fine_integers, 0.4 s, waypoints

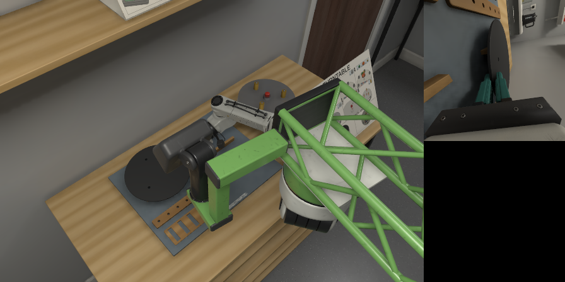R 863 51 49, -9 92 -37, -4 37 93, 12. Base. Camera 106 369 1120, 55 -32 -77, -52 -85 -1
86323,5119,4929,1335,-25544,-17338,1194,0,0,0

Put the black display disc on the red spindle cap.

86324,5359,8049,879,-24526,-19029,0,1,4,1
